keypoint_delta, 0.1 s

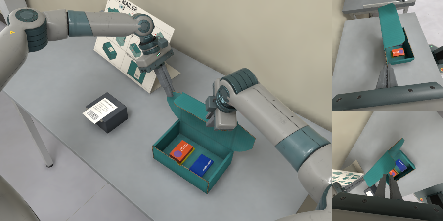R 124 759 626, -13 91 39, -1 39 -92, 12. L 6 844 826, 37 87 -34, -64 -3 -77, 2. Base. Camera 1038, -1 75 66, 100 1 0

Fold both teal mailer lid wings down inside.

R533507491478491508503498506 L500501500503501503497500496 B500500500
